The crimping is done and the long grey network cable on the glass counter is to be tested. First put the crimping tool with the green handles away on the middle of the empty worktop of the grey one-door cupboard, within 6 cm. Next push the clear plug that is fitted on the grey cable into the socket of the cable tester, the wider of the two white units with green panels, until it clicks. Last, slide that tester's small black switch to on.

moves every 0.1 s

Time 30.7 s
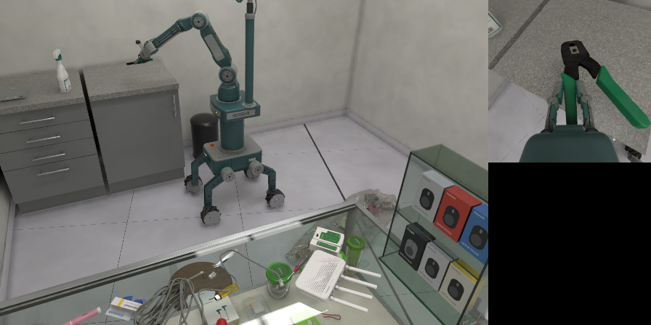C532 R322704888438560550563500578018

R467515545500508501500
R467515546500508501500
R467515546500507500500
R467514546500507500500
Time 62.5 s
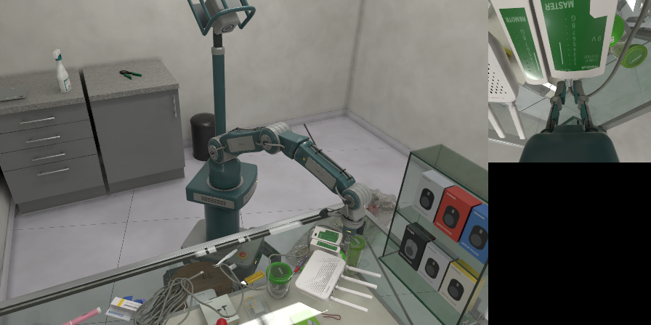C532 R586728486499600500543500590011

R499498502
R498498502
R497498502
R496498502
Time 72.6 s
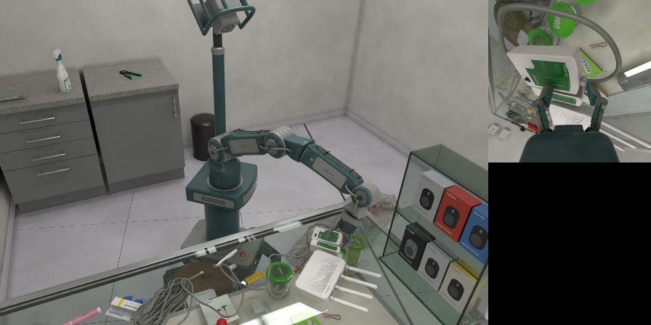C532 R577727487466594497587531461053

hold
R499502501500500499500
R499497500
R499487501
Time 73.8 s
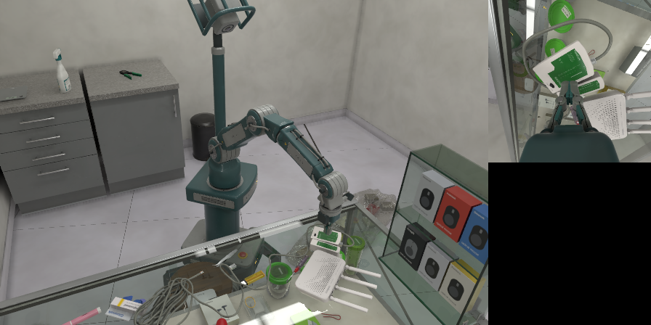C532 R569717492509599511564503423000

R488493506503520482500
R488494506503520482500
R488496506503521483500
R488498507503521483500
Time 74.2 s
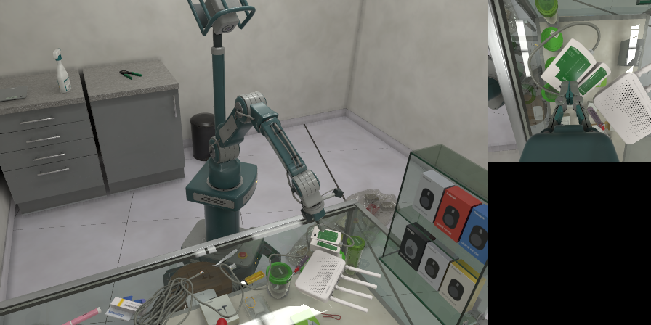C532 R565716494535593509539494408000

R487499507503520482500
R487499506503520482500
R488500506503520483500
R488500506503520483500
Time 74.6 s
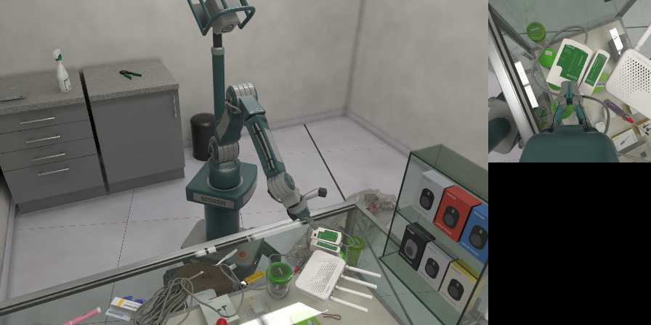C532 R560717496559580498507492401000

R488499506503520483500
R488499505503519484500
R490500505502515487500
R493499503501511491500
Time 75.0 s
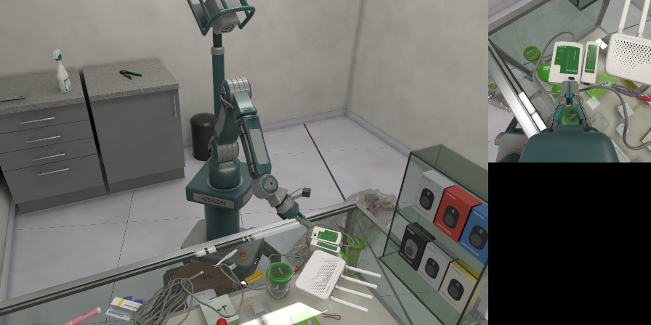C532 R555718499574564480476499403000

R496499502501506495500
hold
R499498501500501500500
hold
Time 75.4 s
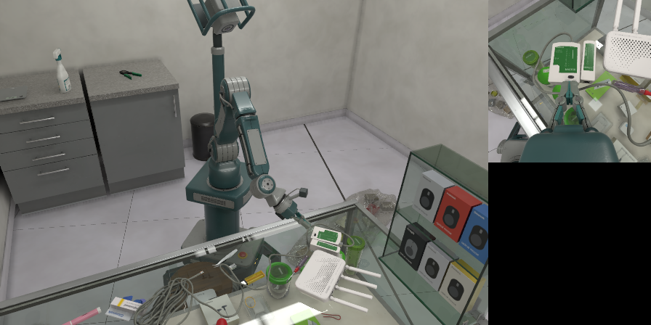C532 R554718499575562478472500404000

hold
hold
R505501500
R510504499
R512505498
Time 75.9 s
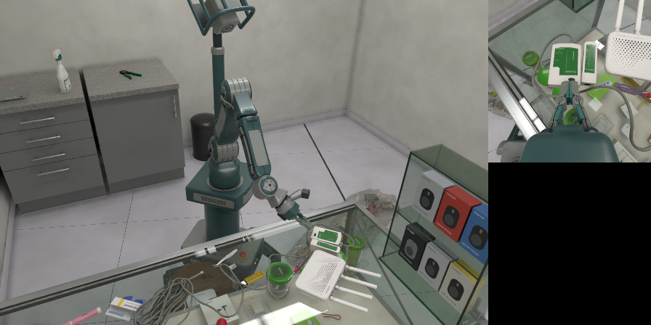C532 R556719498575562478472500404000

R511504498
R508505498
R505505499
R502505500
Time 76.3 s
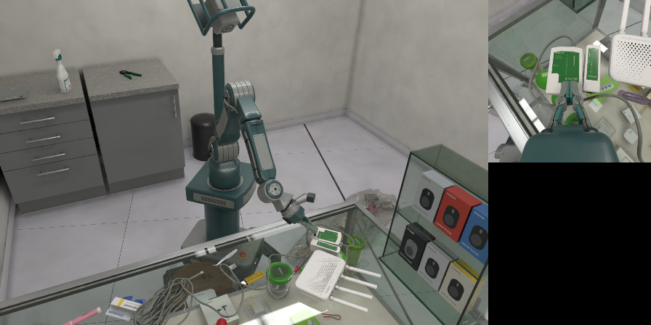C532 R560721497575562478472500404000

R500505501
hold
hold
R498503499
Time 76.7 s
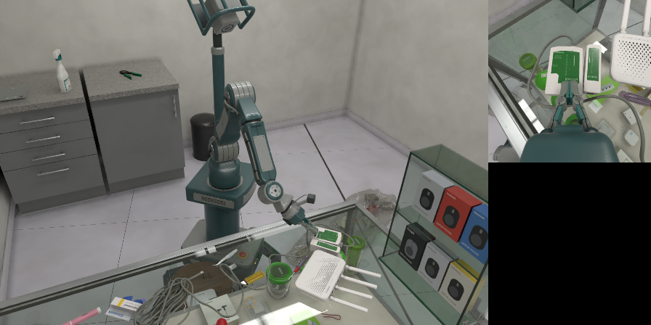C532 R561722497575562477472500404000

R497503497
R497503496
R497503496
hold
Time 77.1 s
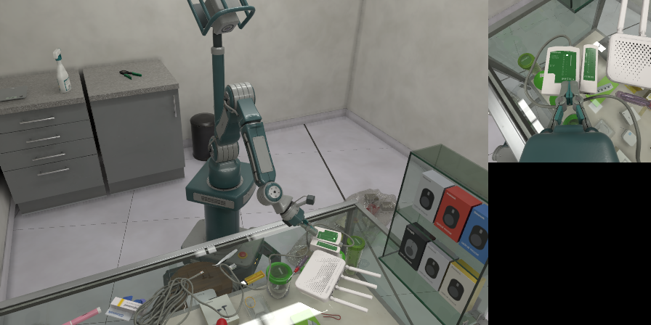C532 R560722496576561478472500404000

hold
hold
R498493501
R495484502500500500540
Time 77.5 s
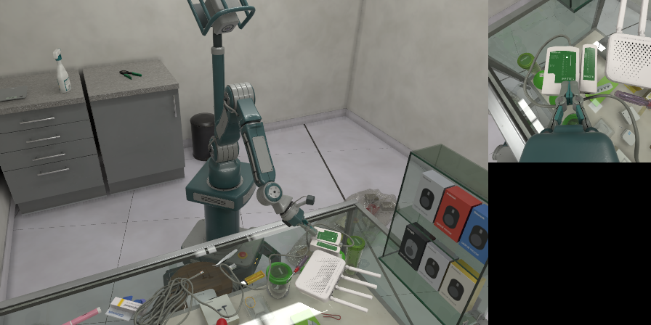C532 R560722495575562478472500404000

R489478505500500500540
R481478509500500500540
R471478515500500500540
R463479519500500500540
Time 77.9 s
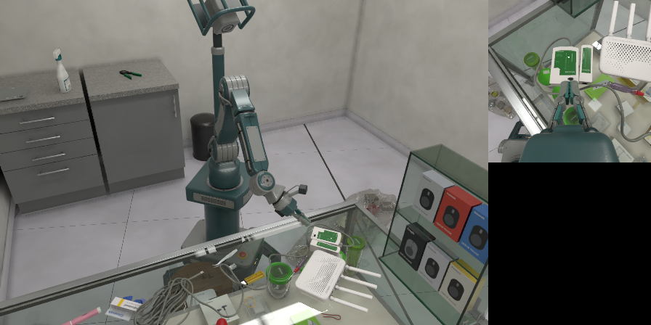C532 R554714498575562478472500404000

R462480519500499500540
R465482518500499500540
R474487514500500500531
R483491509
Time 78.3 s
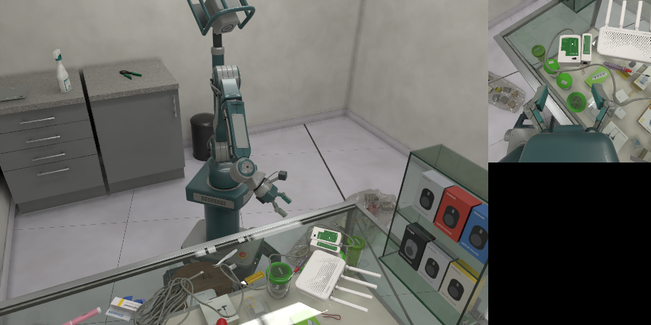C532 R538706506576561477472500404064

R491495504
hold
hold
hold
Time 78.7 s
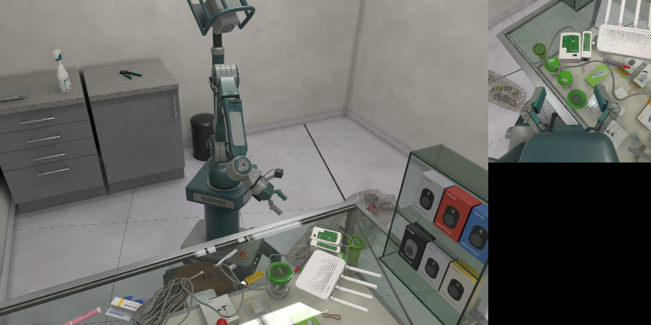C532 R535705507576562478472500404070

hold
hold
hold
R500499500
hold
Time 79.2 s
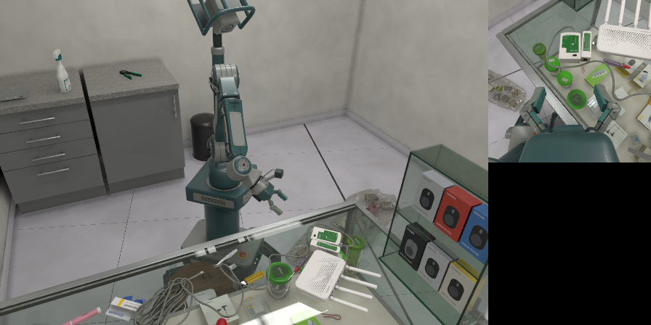C532 R535705507576562478472500404070

hold
hold
R498498489500506501460
R497498475499513501460
R496497464498519500460
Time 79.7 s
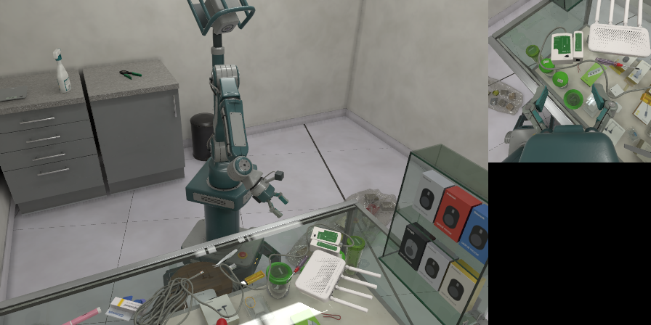C532 R534705502573562470463499407060

R494497456498524500464
R492497454499526500500
R489497457499527500500
R486497460499528499500
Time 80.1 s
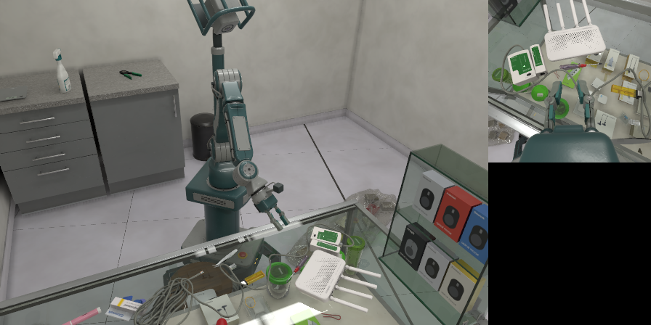C532 R531705482556562445431498427024

R485497464499529499500
R483498468499528499500
R481498472499528498500
R480500476500528497500
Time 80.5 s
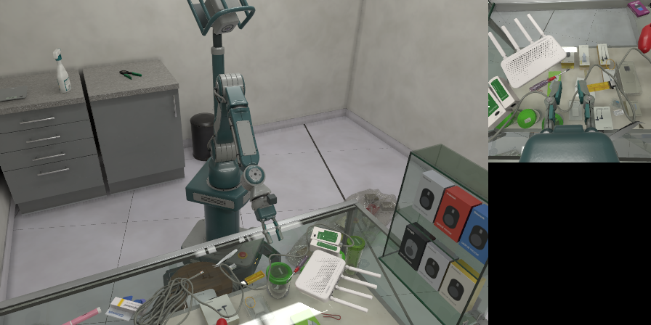C532 R524705467530560426407499462024

R480501480501528497500
R479503485501528498500
R479504489501528498500
R479504493501528498500
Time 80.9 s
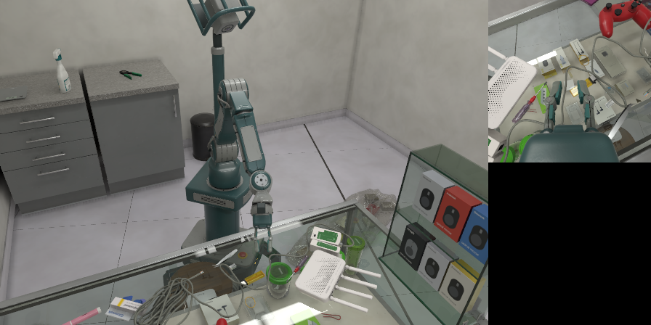C532 R515707459499561421400503503024

R479506498501528499500
R480508503501528499500
R481509507501528499500
R482509511502528500500
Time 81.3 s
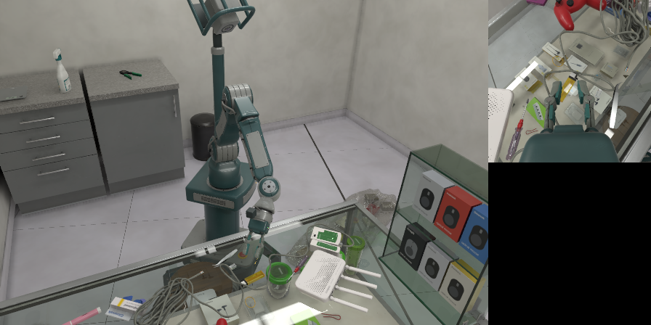C532 R506711460468563429410505544024

R483510515502528501500
R486509518502526501500
R488508519502524502500
R491505516502518502500
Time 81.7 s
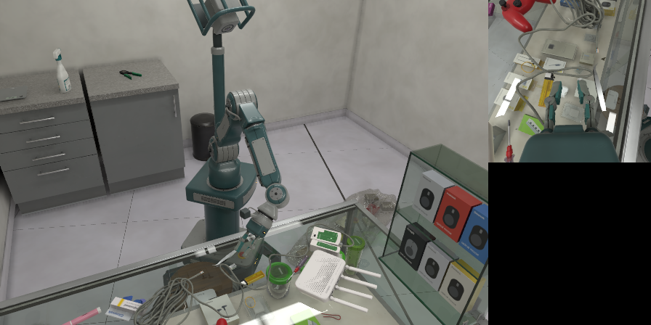C532 R500715465446564446431502572024

R495503511501512501500
R498501506
R499499503500502500500
hold
